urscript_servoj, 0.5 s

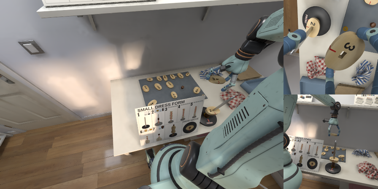R joints 47 9 100 4 69 -29, 294 -311 330, -6 2 -100, 94 -33 -6, 96, tips 0 -54 147, 51 26 147, -50 26 147. Torso joints 285. Base. Camera 42 194 725, 55 -13 -82, -22 -97 0
servoj([0.8158, 0.1504, 1.7486, 0.0663, 1.2087, -0.5069])
rq_move(83)
set_thumb([0.000, -0.054, 0.147])
set_index([0.051, 0.026, 0.147])
set_middle([-0.050, 0.026, 0.147])
set_torso([0.285])
set_base([0.000, 0.000, 0.0000])

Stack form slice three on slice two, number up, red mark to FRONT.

servoj([1.0385, 0.1404, 1.7560, 0.0520, 1.2221, -0.8936])
rq_move(110)
set_index([0.043, 0.025, 0.147])
set_middle([-0.042, 0.024, 0.147])
